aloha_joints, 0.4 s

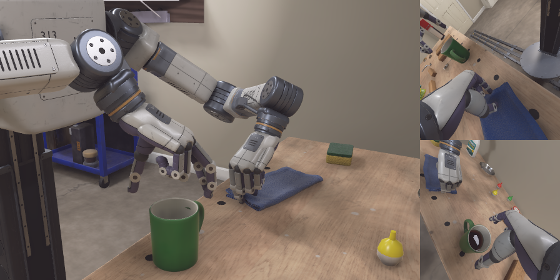R joints 88 54 -89 130 -120 66 -127, 468 -122 136, 0 0 -100, 88 48 0, 96, tips 15 -12 123, 24 104 125, 6 106 126, -10 40 66, -22 39 60. L joints 44 37 -45 98 83 -91 -60, 480 145 17, 4 11 -99, 29 95 12, 12, tips 15 -27 124, 15 -65 126, 7 -43 74, -10 -40 66, -21 -39 60. Torso joints 717. Base. Camera 817 -603 404, -48 82 -31, 86 50 1
[0.771, 0.637, -0.782, 1.717, 1.443, -1.596, -1.052, 0.13, 0.015, -0.027, 0.124, 0.015, -0.065, 0.126, 0.007, -0.043, 0.074, -0.010, -0.040, 0.066, -0.021, -0.039, 0.060, 1.536, 0.948, -1.555, 2.260, -2.090, 1.143, -2.220, 1.00, 0.015, -0.012, 0.123, 0.024, 0.104, 0.125, 0.006, 0.106, 0.126, -0.010, 0.040, 0.066, -0.022, 0.039, 0.060, 0.717, 0.000, 0.000, 0.000]

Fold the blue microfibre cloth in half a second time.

[0.770, 0.638, -0.785, 1.716, 1.437, -1.597, -1.053, 0.00, 0.016, -0.041, 0.121, 0.017, -0.050, 0.121, 0.007, -0.043, 0.071, -0.010, -0.040, 0.063, -0.020, -0.039, 0.057, 1.537, 0.949, -1.555, 2.261, -2.089, 1.143, -2.221, 1.00, 0.015, -0.012, 0.123, 0.023, 0.105, 0.124, 0.006, 0.105, 0.125, -0.010, 0.040, 0.066, -0.021, 0.039, 0.060, 0.717, 0.000, 0.000, 0.000]
